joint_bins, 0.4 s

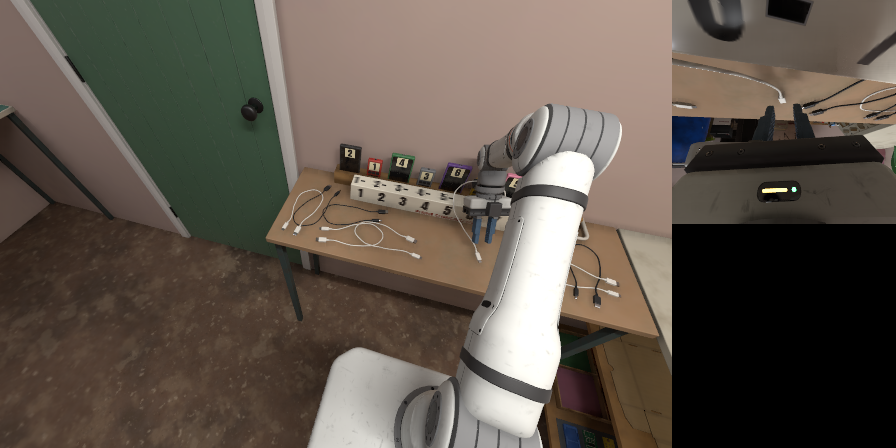R joints 4 52 83 -13 78 -16, 565 -86 51, -54 -17 -83, 30 -95 0, 26. Torso joints 480. Base. Camera -4 173 705, 59 19 -78, 30 -95 0

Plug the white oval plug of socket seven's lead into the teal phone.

128 128 133 126 124 126 60 128 128 128 128
